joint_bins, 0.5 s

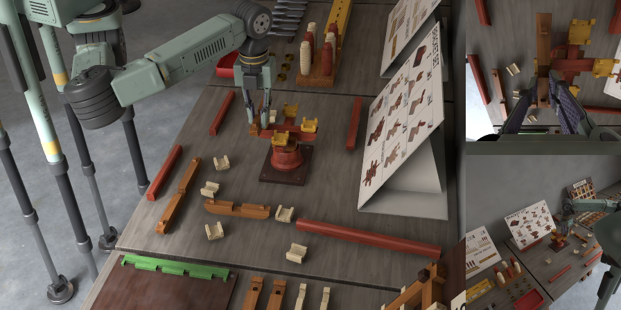R joints 53 100 -77 120 -75 96 -37, 625 63 157, 0 1 -100, 96 29 0, 19. Torso joints 586. Base. Camera 1242 -910 939, -46 64 -61, 84 53 -8

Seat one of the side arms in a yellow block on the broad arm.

128 128 128 128 128 128 128 64 128 128 128 128
